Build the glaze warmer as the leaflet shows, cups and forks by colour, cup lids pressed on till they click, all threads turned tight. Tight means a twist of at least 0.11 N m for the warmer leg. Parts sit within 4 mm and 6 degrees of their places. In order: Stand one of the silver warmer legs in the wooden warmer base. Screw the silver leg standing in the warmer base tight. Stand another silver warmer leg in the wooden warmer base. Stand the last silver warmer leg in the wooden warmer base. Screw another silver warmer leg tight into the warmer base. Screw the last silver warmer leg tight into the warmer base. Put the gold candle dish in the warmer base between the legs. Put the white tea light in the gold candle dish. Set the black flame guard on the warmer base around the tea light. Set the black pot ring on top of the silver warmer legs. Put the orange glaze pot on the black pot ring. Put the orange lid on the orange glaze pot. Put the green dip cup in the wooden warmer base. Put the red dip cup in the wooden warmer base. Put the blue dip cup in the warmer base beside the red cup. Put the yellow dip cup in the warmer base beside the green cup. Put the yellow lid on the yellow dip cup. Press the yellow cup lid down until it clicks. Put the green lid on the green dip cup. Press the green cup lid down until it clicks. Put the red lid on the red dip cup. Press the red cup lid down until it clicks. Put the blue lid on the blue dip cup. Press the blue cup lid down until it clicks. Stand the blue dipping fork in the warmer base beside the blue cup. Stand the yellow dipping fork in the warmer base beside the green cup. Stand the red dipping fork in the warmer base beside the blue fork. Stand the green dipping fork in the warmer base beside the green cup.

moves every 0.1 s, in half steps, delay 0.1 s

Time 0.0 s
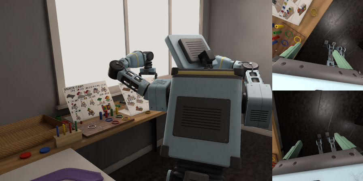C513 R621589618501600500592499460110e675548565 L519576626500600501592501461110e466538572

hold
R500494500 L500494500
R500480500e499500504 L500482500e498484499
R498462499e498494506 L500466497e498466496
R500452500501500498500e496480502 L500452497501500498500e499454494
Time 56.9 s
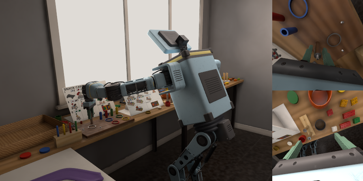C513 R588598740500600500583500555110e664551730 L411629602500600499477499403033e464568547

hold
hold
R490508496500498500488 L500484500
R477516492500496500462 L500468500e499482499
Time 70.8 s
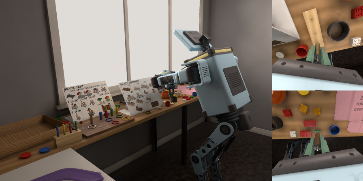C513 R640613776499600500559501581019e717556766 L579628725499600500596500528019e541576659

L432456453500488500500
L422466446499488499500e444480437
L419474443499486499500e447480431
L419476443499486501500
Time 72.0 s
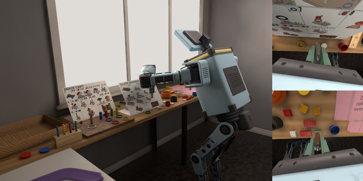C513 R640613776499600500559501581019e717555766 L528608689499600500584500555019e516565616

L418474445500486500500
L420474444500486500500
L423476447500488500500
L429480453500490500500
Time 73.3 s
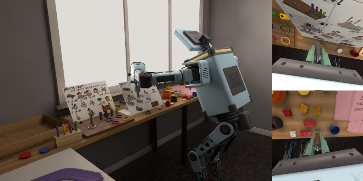C513 R640613776499600500559501581019e717555766 L499599669499600500574500567019e514560595

B500506500
B500508500
B500509500
B500511500
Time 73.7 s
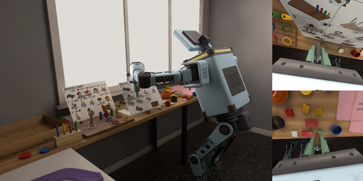C513 R637613774499600500559501581019e715555764 L497599667499600500574500567019e512560594

B500513500
B500516500
B500518500
B500519500
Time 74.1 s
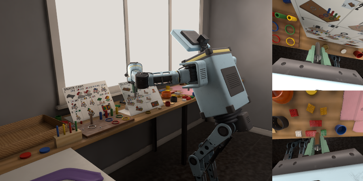C513 R633613769499600500559501581019e711555760 L493599663499600500574500567019e508560590

B500520500
B500522500
B500524500
B500525501
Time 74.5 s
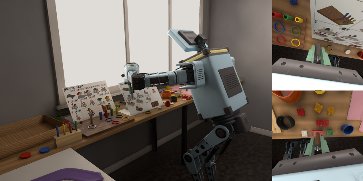C513 R626613763499600500559501581019e704555754 L486599657499600500574501567019e501560584

B500527501
B500529500
B499530500
B499531500
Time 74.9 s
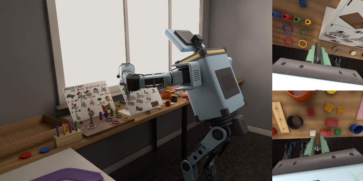C513 R617613755499600500559501581019e696555746 L477599648499600500574500567019e493560575

B500532500
B500533500
B500534500
B500535500
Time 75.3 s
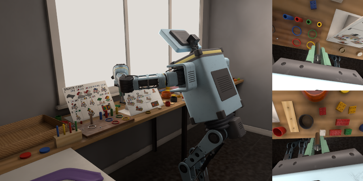C513 R607613745499600500559501581019e685555736 L466599638500600500574500567019e483560565

B500536500
B500537500
B500538501
B500539501
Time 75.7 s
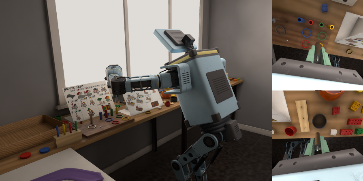C513 R595613734499600500559501581019e674555725 L455599627499600500574500567019e471560555

B500539500
B500539500
B499540500
B499540500
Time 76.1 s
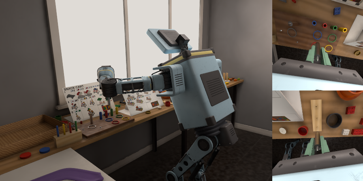C513 R582613722499600500558501581019e661555714 L442599615500600500574500567019e459560542

B500540500
B500540500
B500540500
B500540500
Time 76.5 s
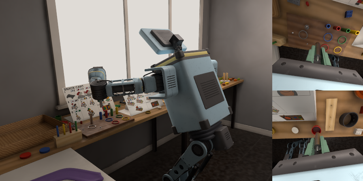C513 R569613709499600500559501581019e648555701 L429599602500600500574500567019e446560530

B500540501
B500540501
B500539500
B500538500
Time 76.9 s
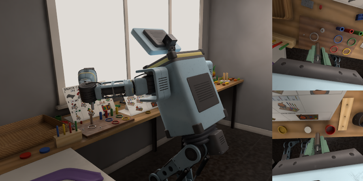C513 R556613697499600500558501581019e635555689 L416599590500600500574500567019e433560518

B500538500
B499538500
B499537500
B500536500
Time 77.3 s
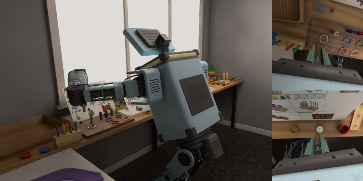C513 R544613686499600500558501581019e623555678 L404599578500600500574500567019e421560506

B500534500
B500533500
B500533501
B500532501
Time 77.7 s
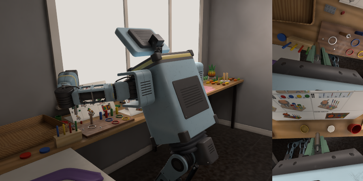C513 R533613675499600500558501581019e612555667 L393599568500600500574500567019e410560495

B500530500
B500528500
B500527500
B500526500
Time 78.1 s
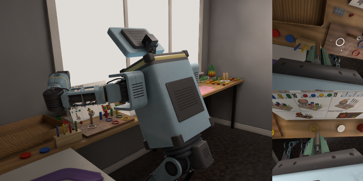C513 R524613666499600500558501581019e602555658 L384599559500600500574500568019e400560486

B500525500
B500523500
B500521500
B500519500
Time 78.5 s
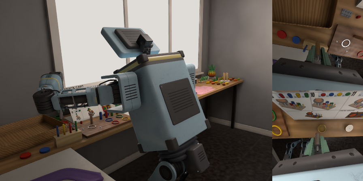C513 R516613659499600500558501581019e594555650 L376599551500600500574500568019e392560478

B500517500
B499516500
B499514500
B500512500
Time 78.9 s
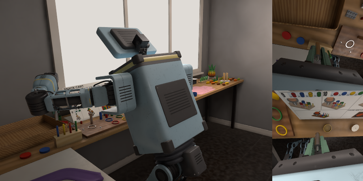C513 R510613653499600500558501581019e588555645 L371599546500600500574500568019e386560473

B500510500
B500509500
B500507500
B500504500
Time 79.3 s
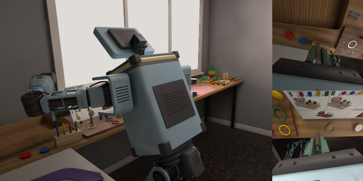C513 R507613650499600500558501581019e585555641 L368599543500600500574500568019e383560470

B500502500
hold
hold
hold
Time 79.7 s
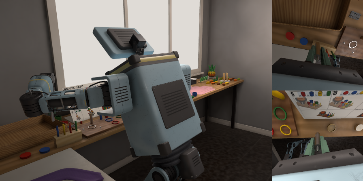C513 R507613650499600500558501581019e584555641 L367599542500600500574500568019e382560469

R486500486500496500500
R468500470500492500500
R448502453500488500500
R433502439500486500500
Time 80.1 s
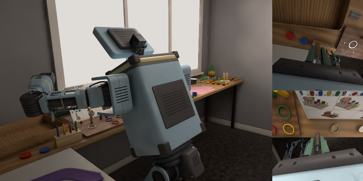C513 R502613646499600500555501584019e581556642 L367599542499600500574500568019e382560469

R425502431500484500500
R425502428500482500500e414498512
R423502427500482500500e410496508
R422502428499482501500e407500502
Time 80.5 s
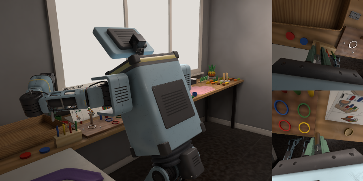C513 R486613631500600500544500590019e565556645 L367599542499600500574500568019e382560469

R422502428499482501500
R422502428500482500500
R422502428500482500500
R422502428499482501500
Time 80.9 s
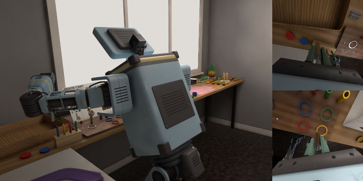C513 R469614615500600500531500595019e543557644 L367599542499600500574500568019e382560469

R423502427499482501500
R423502427500482500500
R422502428500482500500e407496456
R423502430500482500500
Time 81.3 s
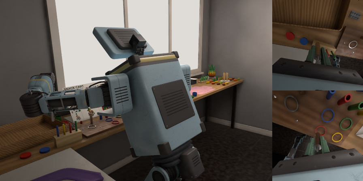C513 R451615599501600500518500598019e522558638 L367599542499600500574500568019e382560469

R426502433501482501500
R432504435500484503500
R446502449499488501500
R464500468500492500500
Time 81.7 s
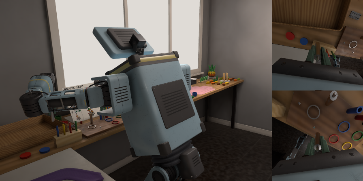C513 R436615584500600500505500600019e503558626 L367599542500600500574500568019e382560469

R483500486
R496500496
hold
hold
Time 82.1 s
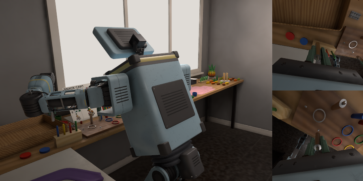C513 R432615581500600500502500600019e498558621 L367599542500600500574500568019e382560469

hold
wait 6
R500512503500498500500
R500526506
R499536507
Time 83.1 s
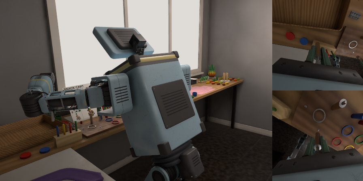C513 R433616582500600500502500600019e499559622 L367599542500600500574500568019e382560469

R497538506499500501500
R499530501
R500520500
R501516499
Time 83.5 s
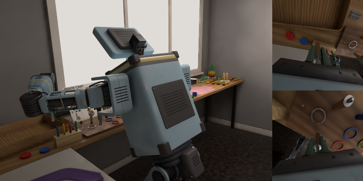C513 R432624583500600499502501600019e499563622 L367599542500600500574500568019e382560469

R501516499
hold
R500502500
hold
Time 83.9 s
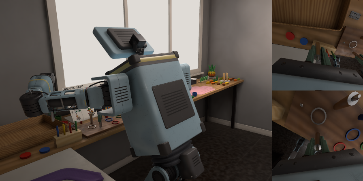C513 R432627583500600500502500600019e499565621 L367599542500600500574500568019e382560469

hold
R500502500500516500500
R500506500500536500500
R500504500500566497500
R500500500500594497500
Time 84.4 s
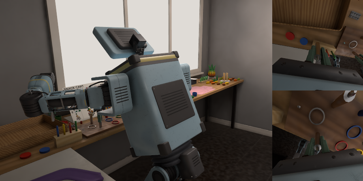C513 R432628583499600500514500599020e499565621 L367599542500600500574500568019e382560469

R499500499499606499500
R499500499499608499500
R499500499499608499500
R499500499499608499500
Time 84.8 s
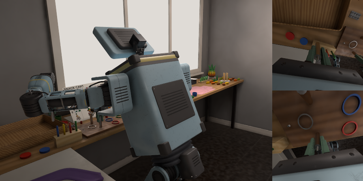C513 R432628583500600501578500562019e499567621 L367599542499600500574500568019e382560469

R497500500497608500500
R497500500497608500500
R497500500499608499500
R496500499499608499500
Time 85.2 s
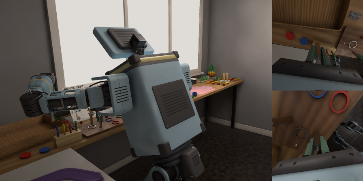C513 R432628583500600500599500485019e499569621 L367599542499600500574500568019e382560469

R496500502499608499500
R496500502499608499500
R496500502499608499500
R496500502499608499500e500504500
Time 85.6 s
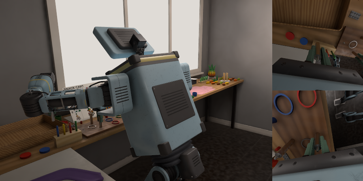C513 R432628583500600500557500418019e500571620 L367599542499600500574500568019e382560469

R496500502499608499500
R497500503499608499500
R497500503499608499500
R497500503497608497500
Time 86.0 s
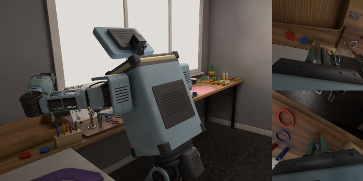C513 R432628583500600501479500402019e500573620 L367599542499600500574500568019e382560469

R497500503497608497500
R499500504499608499500
R499498504499608499500
R499498504499608499500
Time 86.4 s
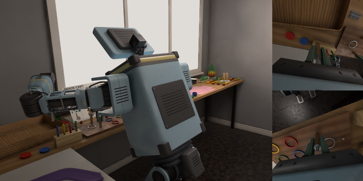C513 R432628582500600500415500448019e500576620 L367599542499600500574500568019e382560469

R500498506500608500500
R500498506500608500500
R502498504499610499500
R502498504499602499500
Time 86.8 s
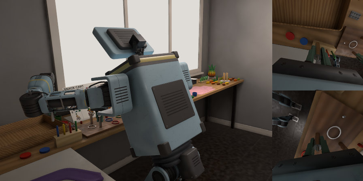C513 R432628582500600500404500526019e501579619 L367599542500600500574500568019e382560469

R502498504499562499500
R502498504499522499500
hold
hold
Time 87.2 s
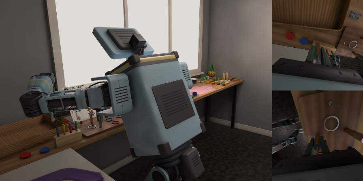C513 R432628582499600500427500569019e501582618 L367599542500600500574500568019e382560469

R502498504500498500510
R502498504500498500508
hold
hold
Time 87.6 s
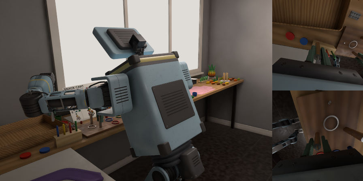C513 R432628583499600500427499569027e501582618 L367599542500600500574500568019e382560469

R500500500500492500500
R500500500500454500500
R500500500500414500500
R499500501500396500500
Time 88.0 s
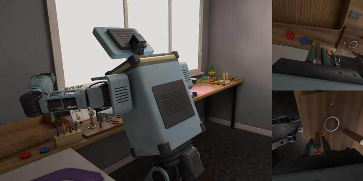C513 R432628583499600500418500557027e501581618 L367599542500600500574500568019e382560469

R497502500501392501500
R499500499501392501500
R500500500500392500500
R500500500499390501500
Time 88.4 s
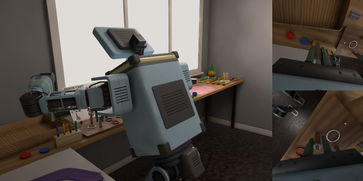C513 R432628583500600500402500481027e500577619 L367599542500600500574500568019e382560469

R499500499499392501500
R499500499501392501500
R499498499501392501500
R499498499499392501500
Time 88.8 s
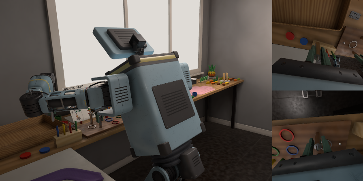C513 R432628583500600500448500415027e500574620 L367599542500600500574500568019e382560469

R500500497499390501500
R500500500500390503500
R500500500501392501500
R501500499500392500500
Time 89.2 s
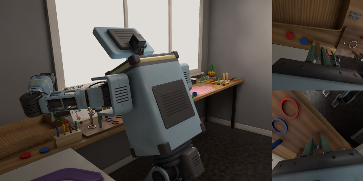C513 R432628583500600500527500404027e500571620 L367599542500600500574500568019e382560469

R501500499500390500500
R501500499500392503500
R501500499500392503500
R500500500500390500500
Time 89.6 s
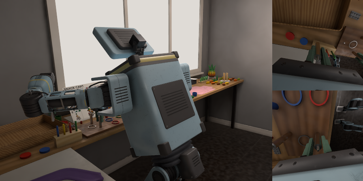C513 R432628582500600500589500454027e499569621 L367599542500600500574500568019e382560469

R500500500500390500500
R501500499501392501500
R503500500500392503500
R501498501499392501500
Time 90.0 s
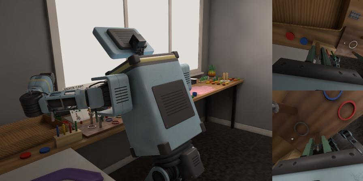C513 R432628582500600500594500534027e499567621 L367599542500600500574500568019e382560469

R501500501500392500500
R501500501501392501500
R500500500501392501500
R500500503500392500500
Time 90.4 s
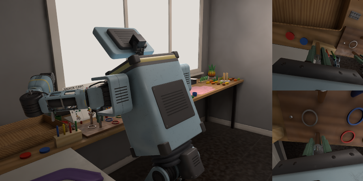C513 R432628583500600500539500592027e499566621 L367599542500600500574500568019e382560469

R499500501500398500500
R500500500500436500500
hold
hold
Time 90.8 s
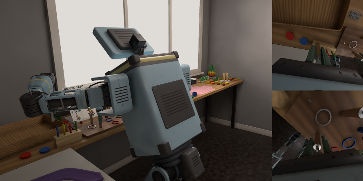C513 R432628583500600500472500596027e499564621 L367599542500600500574500568019e382560469

R500500500500500500485
hold
hold
hold
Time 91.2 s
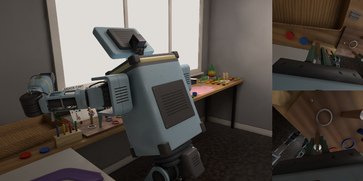C513 R432628583500600500471500596020e499564621 L367599542500600500574500568019e382560469

R500500500499508501500
R500500500500546500492
R500500500500588500500
R500500500499606499500
